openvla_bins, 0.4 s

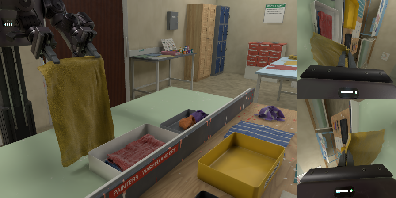R -328 -130 796, 61 75 -27, -49 62 62, 3. L -215 -173 929, 61 75 -26, 49 -61 -62, 7. Base. Camera 562, 0 -95 -31

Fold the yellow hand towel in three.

129 125 126 126 129 125 7 129 125 127 126 130 126 14 128 128 128
